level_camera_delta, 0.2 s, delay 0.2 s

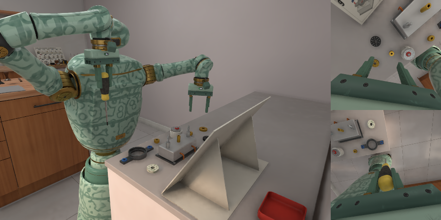R -216 151 717, -1 100 1, -64 0 -77, 29. L 166 304 912, -1 100 -1, -99 -1 12, 65. Base. Camera 447, 1 32 95, 100 -2 0

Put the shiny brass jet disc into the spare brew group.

R500500500500500500490 L549519571501500499500 B500500500
